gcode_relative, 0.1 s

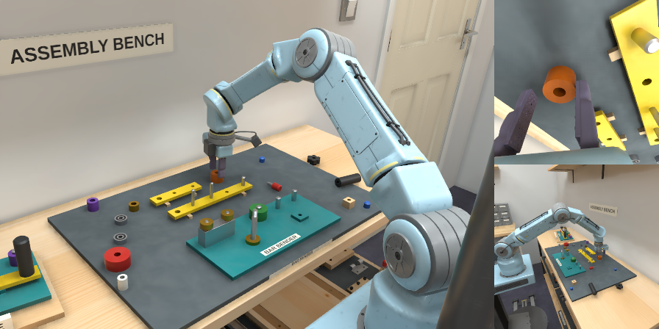R 675 -112 46, 0 0 -100, -96 27 0, 44. Base. Camera -161 614 622, 64 -63 -44, -68 -73 5

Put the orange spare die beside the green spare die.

G91 G1 X0.4 Y-0.1 Z-2.8
